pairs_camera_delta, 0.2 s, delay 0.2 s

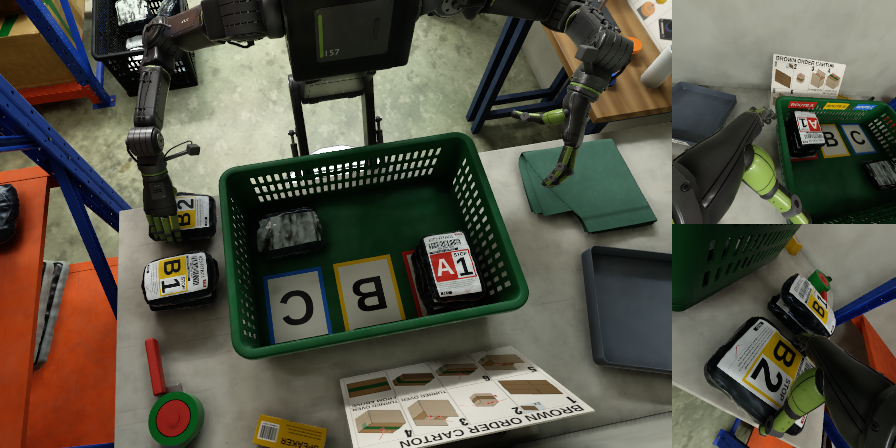R -424 -23 1156, -9 39 92, 19 91 -37, 96, tips 16 -17 120, 21 119 114, 4 117 118, -12 115 117, -28 112 97. L 391 -151 897, -71 38 59, -30 -93 23, 96, tips 15 33 110, 21 -126 111, 4 -126 112, -12 -127 108, -29 -120 89. Base. Camera 1087, -1 -41 -91

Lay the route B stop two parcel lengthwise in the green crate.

R: position x=+3 y=-5 z=-80 rotation rx=-4.3 ry=+1.9 rz=-4.1 thumb thumb_x=-2 thumb_y=+29 thumb_z=+5 index index_x=+0 index_y=-11 index_z=+4 middle middle_x=+1 middle_y=-9 middle_z=+2 ring ring_x=+0 ring_y=-6 ring_z=+2 little little_x=+0 little_y=+0 little_z=+0 | L: position x=+0 y=-1 z=+0 thumb thumb_x=+0 thumb_y=+0 thumb_z=+0 index index_x=+0 index_y=+0 index_z=+0 middle middle_x=+0 middle_y=+0 middle_z=+0 ring ring_x=+0 ring_y=+0 ring_z=+0 little little_x=-1 little_y=-2 little_z=-3 | base forward=+0 left=+0 turn_left=+0.0
